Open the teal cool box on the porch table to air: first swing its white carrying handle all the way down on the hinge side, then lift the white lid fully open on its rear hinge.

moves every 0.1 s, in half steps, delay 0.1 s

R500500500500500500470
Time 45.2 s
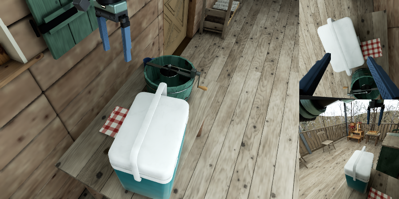C548 R474587375496599491427503568080e497547450

R508510498502498504500e502494504
R519526495506494510500e504484505
R532542493509492517500e504484505
R543554490511490520500e500492496
R548564488513486521500
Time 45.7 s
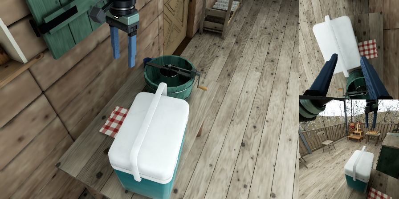C548 R482597373482598498423487562050e498544450

R551572487516484525500
R552576486516484528500
R550576485515484527500
R549576486515484527500
R547578485516486525500
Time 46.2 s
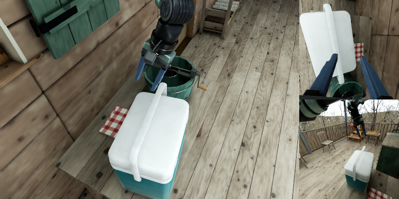C548 R495616370459591507421461547050e495546435

R543580485516486525500
R539582488516484528500
R528580491515484527500e517530390
R513576494512486523500e521526406
R499560497511490518500e519534435
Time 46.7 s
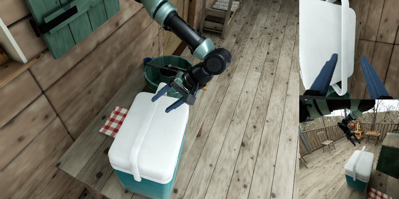C548 R503639367437576512429436529050e497554406

R488544500509492512500
R487528502505494507500
hold
hold
R497502501500502500496
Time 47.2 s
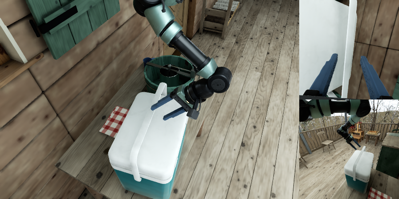C548 R502645367431571512432430523050e499559401

R484516505
R470532508
R458544509
R454550508500498500490
R461542508
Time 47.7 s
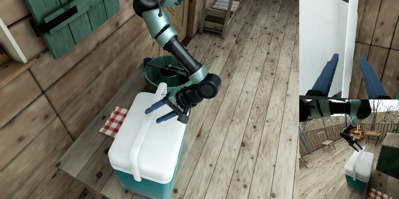C548 R492656369431571513432430523036e498562404

R472528505
R485514503
hold
hold
R501498498498500499482
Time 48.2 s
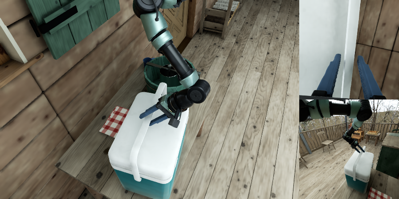C548 R489659369431571513432430523036e497564405

hold
hold
R500500500502500501497
hold
hold
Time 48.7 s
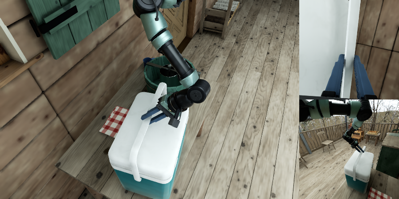C548 R489659369431571513432430523019e497564405

R512502495
R526502491502500501500
R543506485502502504500
R555510480502502504507
R567518476503500502507
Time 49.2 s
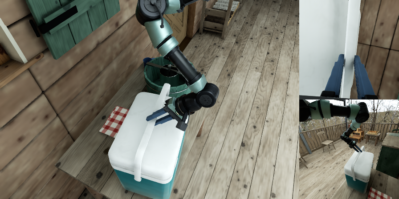C548 R499659366427567516437426522022e501568397

R572528474502502504507
R575538473502502504507
R571544476502502504507
R566550477503502502507
R560556479503502502500
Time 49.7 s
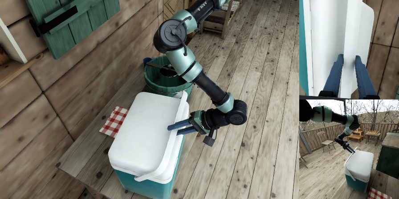C548 R517669360424562519441422520024e515584382

R555562480501500503507
R549568482502500501500
R541572484502502501500
R535576487503502499500
R527580490501502498500
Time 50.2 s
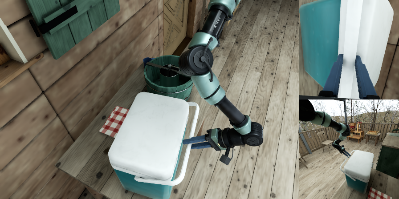C548 R529688356423559523444420519024e535599375

R520580493501502498500
R511572497
R505560498
R503544499501502498507
R500528500
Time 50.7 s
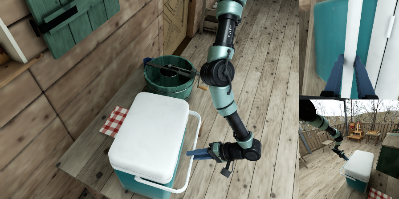C548 R532707355424560525444420519021e551611377

R498514499498500499507
R498504499
hold
hold
hold
hold
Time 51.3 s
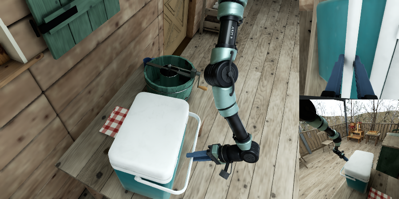C548 R532709355424561524443420520020e552611377

hold
R498498499502500501520
hold
hold
hold
R504498500
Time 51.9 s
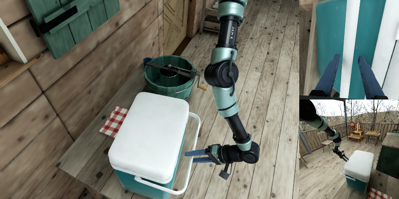C548 R532708355424560525443420519040e553611377

R515486497
R529472493498500499500
R536456493495508497500e476482489
R538442494491516495500
R530428501488522493500
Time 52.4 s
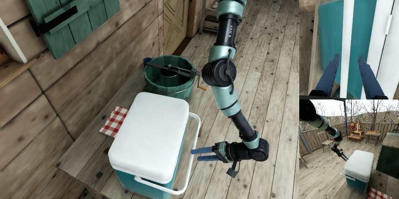C548 R541697353428564527442423528040e547607375

R519420506485528489500
R502418513484532488500e418450506
R487420518483532490500e416432505
R470426524483532490500e413428515
R458432529485532489540e411440539
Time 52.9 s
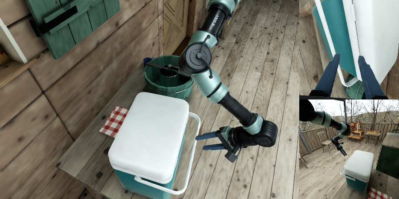C548 R538675358445576534447437556040e525591376

R448442530485530489500
R441450531484530488500
R435460530484532488500
R430468530484532488500
R429474531484530488500
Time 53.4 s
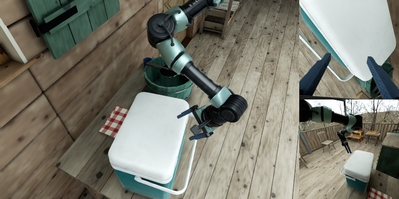C548 R522663365462586534459452578080e503579398

R427480532485530489500
R423486530484530491500
R422490527483530490500
R422494527482530487500
R420498528484530488500e494496591
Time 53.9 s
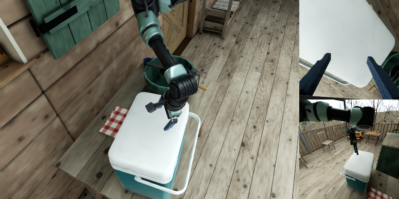C548 R498659375483595526483471594080e495572425

R420500528483530490500e501504579
R421502526483530490500
R421506526484530488500
R422506525483528490500
R422508525483528490500
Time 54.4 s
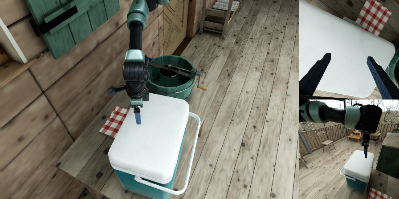C548 R478660381498599514506486599080e496574442

R422508525483530490500
R425506522484528491500
R436506519486524492500
R450506515490518494500
R464504512493514496500
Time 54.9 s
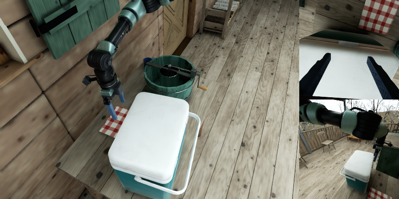C548 R459662388509600498531499595080e498578446

R482502504
hold
R500500500500500500500
hold
hold
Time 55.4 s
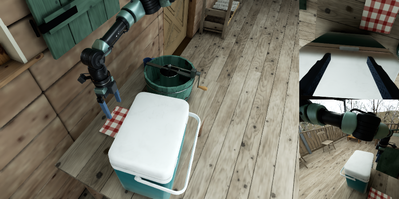C548 R457662388510599497532500595080e498578445

R503520499
R504540500
R504554500
R507562499
R508566498
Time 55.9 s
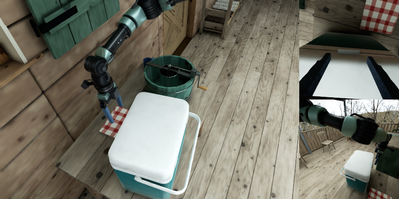C548 R458674388510599497532499595080e499584443

R510564499
R510556499
R505544498
R504532498
R504522498
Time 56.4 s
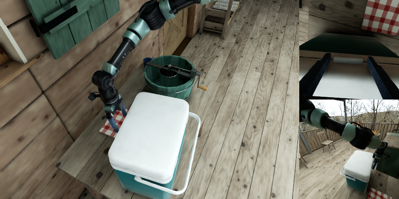C548 R460688387510599497532499595080e501591438

R503510499
hold
R499500502
hold
R500500500500500500476
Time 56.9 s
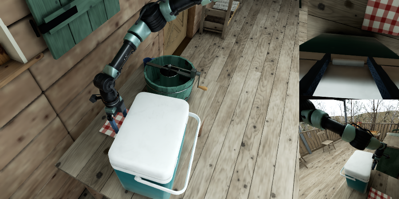C548 R461689387510599497532500595080e501592438

hold
hold
hold
R502498501
R502488501502500505500
R502476501504500509500
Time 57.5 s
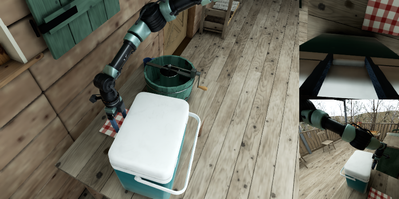C548 R461689387507600498533500595070e501591439

R503456499506500515500
R503434499505500519500e493464537
R516422495506500515500
R523410492504500509500
R534406489502498505500
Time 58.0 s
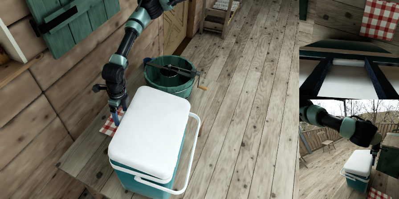C548 R463671387493600502533500594070e499580448

R540408486502498505500
R548412484503500506500
R554416482502500504500
R562422480502500504500
R566428477502500505500
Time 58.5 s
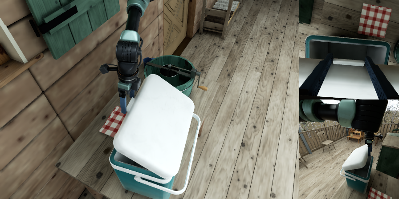C548 R476646382485599505533500595070e497567452

R574434475502500504500
R578440473502500504500
R582450473502498504500
R586456470502500504500
R591464469502500504500
